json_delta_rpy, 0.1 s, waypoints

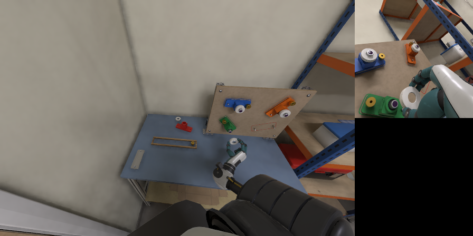R 259 -542 972, 81 -59 0, -51 -70 50, 39, tips 15 20 124, 23 73 125, 6 73 125, -10 43 56, -22 42 50. Base. Head -30 42. Camera 62 -47 1544, 64 -37 -67, -50 -87 0

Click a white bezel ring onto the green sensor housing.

{"arm": {"position": {"x": 15.4, "y": -7.0, "z": 3.6}, "rotation": {"roll": -0.1, "pitch": 0.0, "yaw": 0.3}, "grip": 0.25, "thumb": {"thumb_x": 2.1, "thumb_y": 36.0, "thumb_z": -12.0}, "index": {"index_x": -2.2, "index_y": -19.5, "index_z": -5.0}, "middle": {"middle_x": -0.3, "middle_y": -18.2, "middle_z": -6.2}, "ring": {"ring_x": -0.1, "ring_y": 0.2, "ring_z": -0.1}, "little": {"little_x": 0.8, "little_y": -0.8, "little_z": 0.7}}, "head": {"pan": 0.9, "tilt": 0.0}}
